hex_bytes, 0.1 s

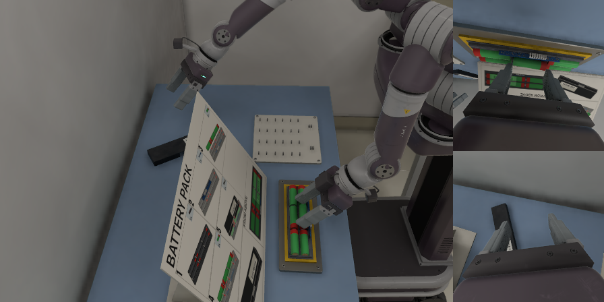R -174 779 1026, -65 73 -23, -33 0 94, 78. L 147 841 654, -67 74 2, -9 -5 -99, 64. Camera 896, -3 70 71, 100 4 0

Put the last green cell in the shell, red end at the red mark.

8008008008008008002BB8097EF8068008008006B3
